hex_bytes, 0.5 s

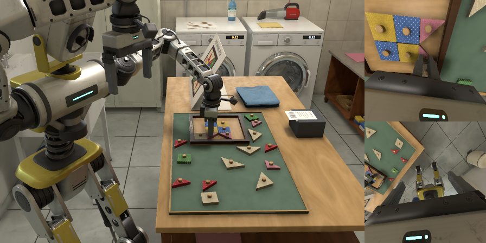R -123 305 770, 0 100 0, -56 0 -83, 110. L 111 700 1209, 0 100 1, -14 1 -99, 12. Base. Camera 743, 0 48 88, 100 1 0

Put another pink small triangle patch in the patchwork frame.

800800800800800800000800800800800800800C4E800800800
